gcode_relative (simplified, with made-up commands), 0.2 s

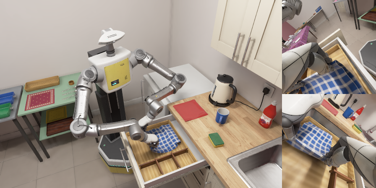R 619 -92 854, 0 0 -100, 35 93 0, 0, tips 17 41 136, 26 54 135, 6 54 135, -11 47 60. L 467 -50 856, 0 0 -100, 27 96 0, 0, tips 17 -39 135, 26 -54 136, 9 -53 136, -11 -46 60. Base. Camera 1255 -618 1955, -64 47 -61, 62 78 -6

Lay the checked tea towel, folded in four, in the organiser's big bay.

T1 G91 G1 X-7.8 Y-23.5 Z-22.1 A0.1 B0.0 C0.0 S0.0
T2 G91 G1 X-7.2 Y-24.1 Z-22.0
